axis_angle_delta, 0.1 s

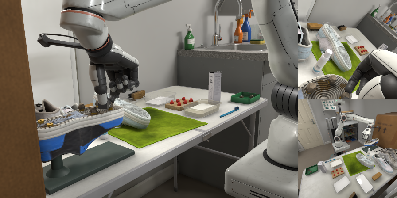R 446 348 859, 6 -11 -99, 46 -88 12, 3, tips 24 47 154, 26 81 157, 9 62 105, -14 57 93, -30 56 84. Base. Camera -164 844 1072, 66 -71 -24, -73 -68 -3

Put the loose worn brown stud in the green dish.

position: 0.0 0.0 0.0; gripper: 0.0; thumb: 0.0 0.4 -0.1; index: 0.1 -0.3 -0.2; middle: 0.0 0.0 -0.2; ring: -0.1 0.0 -0.2; little: 0.0 0.0 -0.1
base: 0.0 0.0 0.0
